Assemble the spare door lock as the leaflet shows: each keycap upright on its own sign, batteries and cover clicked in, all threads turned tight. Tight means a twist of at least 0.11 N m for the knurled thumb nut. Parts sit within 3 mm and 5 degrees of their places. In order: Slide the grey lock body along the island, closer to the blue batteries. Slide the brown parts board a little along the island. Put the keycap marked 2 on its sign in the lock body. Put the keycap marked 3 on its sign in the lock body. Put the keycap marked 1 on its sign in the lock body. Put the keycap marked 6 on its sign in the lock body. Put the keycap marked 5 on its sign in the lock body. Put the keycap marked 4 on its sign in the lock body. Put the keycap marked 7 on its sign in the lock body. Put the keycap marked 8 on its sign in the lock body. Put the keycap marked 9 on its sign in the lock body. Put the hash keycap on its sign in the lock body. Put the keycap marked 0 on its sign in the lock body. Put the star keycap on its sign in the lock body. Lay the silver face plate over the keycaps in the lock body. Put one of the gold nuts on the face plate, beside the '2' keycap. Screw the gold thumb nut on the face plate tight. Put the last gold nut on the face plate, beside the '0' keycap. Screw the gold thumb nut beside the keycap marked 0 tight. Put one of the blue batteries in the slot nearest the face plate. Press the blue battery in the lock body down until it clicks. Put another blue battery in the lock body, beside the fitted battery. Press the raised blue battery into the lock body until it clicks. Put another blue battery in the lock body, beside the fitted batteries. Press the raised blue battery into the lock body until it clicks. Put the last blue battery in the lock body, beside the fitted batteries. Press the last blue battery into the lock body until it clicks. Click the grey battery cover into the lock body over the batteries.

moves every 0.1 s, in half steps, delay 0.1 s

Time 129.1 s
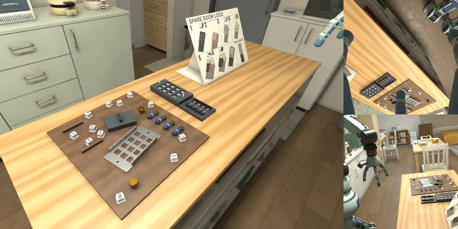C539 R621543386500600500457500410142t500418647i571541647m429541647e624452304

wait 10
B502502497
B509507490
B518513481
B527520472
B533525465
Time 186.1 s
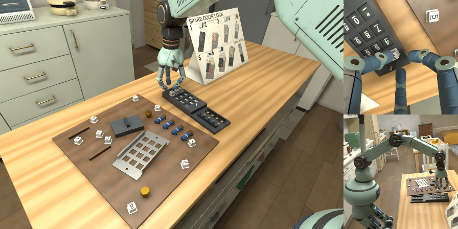C539 R500598415500600500406500534026t500479646i518510646m482510646e538501346

R423498402500508500500
R421500398500510500500
R419500397500510500500
R419500397499510502500
R421500398499510502500
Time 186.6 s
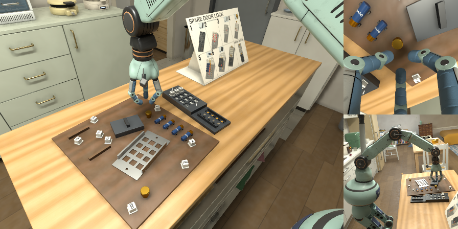C539 R478598387500600501409500542026t500479646i519510646m482510646e529491333

R421500401497508500500
R418500398497508500500
R429508407500508500500
R445522428500508500500
R463530454
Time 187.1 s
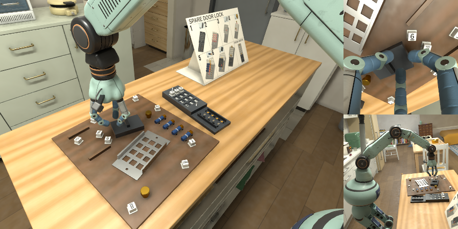C539 R458599361501600501413500550026t500479646i519510646m482510646e519490320

R482530478
R495518493
R500508500
hold
hold
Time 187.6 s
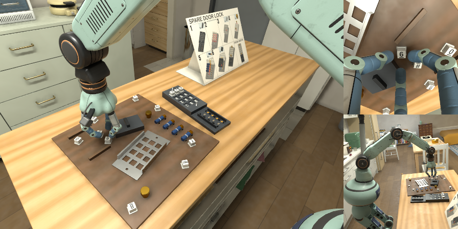C539 R454605356501600500414500551026t500479646i519510646m482510646e515493318

R500500500
R500504500
R500510500
R498518499500498500500
R497526500500496500500
R497528500500496503500
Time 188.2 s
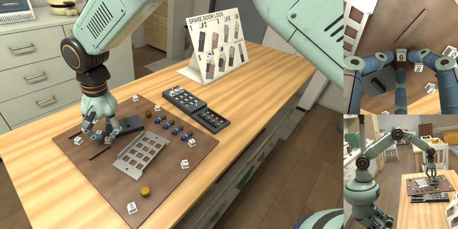C539 R454608356501600500413501550026t500479646i519510646m482510646e514494319

R498522499
R500512500500498500500
hold
hold
Rt500504500i496498500m503498500
hold
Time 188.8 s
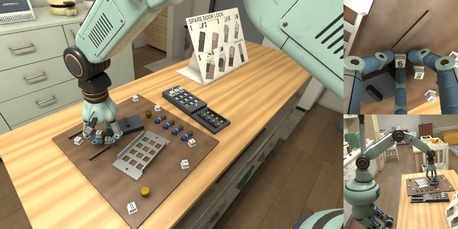C539 R454612356500600500412500548026t500479646i519510646m482510646e513497319

Rt500504500
Rt500504500i496498500m503498500
Rt500504500i496498500m503498500
Rt500499500i500501500m501500500
Rt500502498i496498498m503498498
